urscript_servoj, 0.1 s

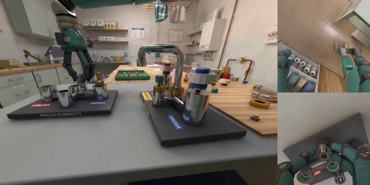R joints 113 44 -84 71 -78 87 16, 584 -108 940, -2 -1 -100, -83 -56 3, 31, tips 0 -25 146, 12 24 147, -12 23 147. L joints 100 118 -49 124 -56 106 -51, 301 380 1116, 0 0 -100, 0 -100 0, 126, tips 0 75 145, 12 -74 147, -12 -74 147. Torso joints 432. Base. Head -38 20. Camera 176 -57 1009, 74 -58 -34, -62 -79 0
servoj([1.9657, 0.7750, -1.4690, 1.2447, -1.3659, 1.5206, 0.2875]) # right
rq_move(192) # right
set_thumb([0.000, -0.025, 0.146]) # right
set_index([0.012, 0.024, 0.147]) # right
set_middle([-0.012, 0.023, 0.147]) # right
servoj([1.7471, 2.0529, -0.8534, 2.1581, -0.9694, 1.8458, -0.8883]) # left
rq_move(0) # left
set_thumb([0.000, 0.075, 0.145]) # left
set_index([0.012, -0.074, 0.147]) # left
set_middle([-0.012, -0.074, 0.147]) # left
set_torso([0.432])
set_base([0.000, 0.000, 0.0000])
set_head([-0.6646, 0.3488])

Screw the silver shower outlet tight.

servoj([1.9680, 0.7774, -1.4746, 1.2673, -1.3835, 1.5134, -0.2064]) # right
servoj([1.7455, 2.0527, -0.8554, 2.1593, -0.9704, 1.8437, -0.8884]) # left
set_base([0.000, 0.000, -0.0001])
set_head([-0.6623, 0.3476])
